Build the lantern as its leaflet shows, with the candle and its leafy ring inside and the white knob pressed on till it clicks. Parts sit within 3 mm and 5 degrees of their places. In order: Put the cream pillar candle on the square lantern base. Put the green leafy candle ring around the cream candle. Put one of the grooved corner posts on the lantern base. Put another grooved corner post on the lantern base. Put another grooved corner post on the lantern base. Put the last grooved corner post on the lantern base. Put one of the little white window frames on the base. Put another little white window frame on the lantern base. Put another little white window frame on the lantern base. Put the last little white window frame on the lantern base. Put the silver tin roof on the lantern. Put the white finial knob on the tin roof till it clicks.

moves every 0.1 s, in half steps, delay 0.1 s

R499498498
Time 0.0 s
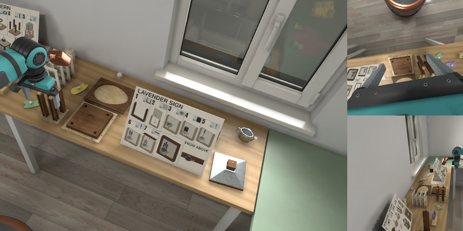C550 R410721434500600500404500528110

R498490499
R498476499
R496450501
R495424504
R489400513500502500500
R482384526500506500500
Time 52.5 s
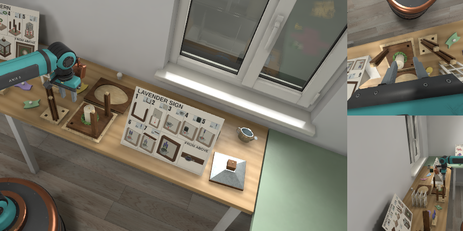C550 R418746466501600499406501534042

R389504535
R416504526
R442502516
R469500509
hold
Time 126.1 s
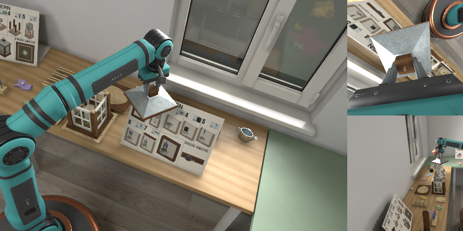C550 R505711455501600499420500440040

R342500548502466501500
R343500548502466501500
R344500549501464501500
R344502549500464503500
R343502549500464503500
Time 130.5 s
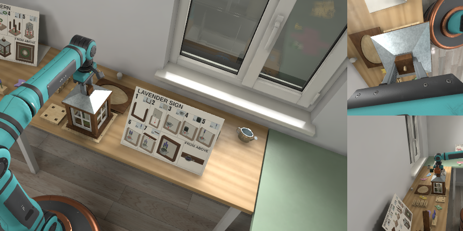C550 R441742475500600500466500406058

hold
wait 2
R499486498
R499470498
R499446498
R499426498
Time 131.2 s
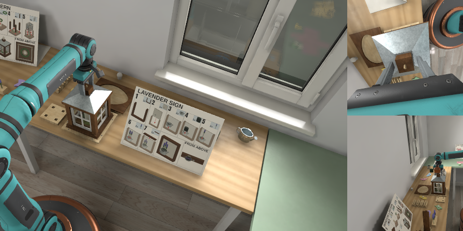C550 R441739475500600500466500406061

R499414498
R499414498
R499432498
R499456498
R499478498
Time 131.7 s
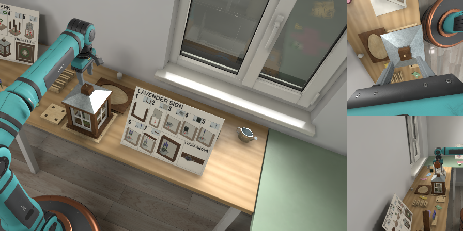C550 R441723475500600500466500406061

R499490498
hold
hold
hold
B500504500
B501515500
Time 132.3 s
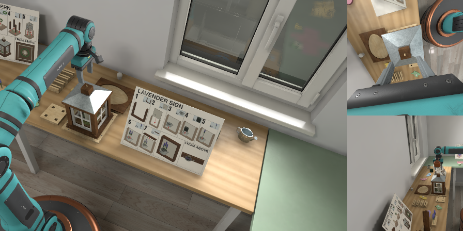C550 R441722475500600500466500406061

B502531500
B503545500
B503555501
B503558501
B503556500
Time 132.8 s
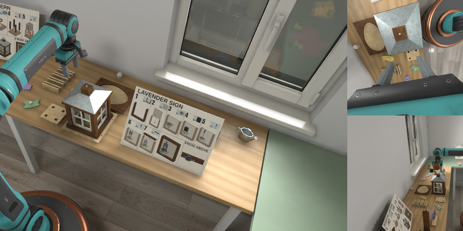C550 R422722482500600500466500406061

B503547500
B503534501
B502518501
hold
hold
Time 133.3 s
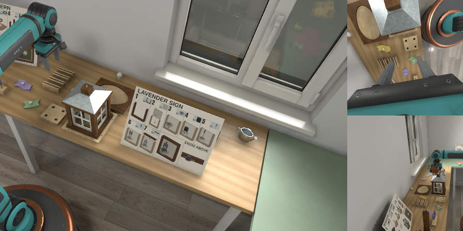C550 R405722489500600500466500406061

hold
hold
hold
hold
R509504507502496499490
R520510520501492497500
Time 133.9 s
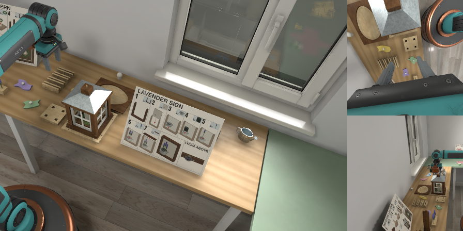C550 R405722488500600500466500406061

R538524542502486495500
R554534560504482492500
R571544578508476491500
R582550591507470490500
R588556600507468488500
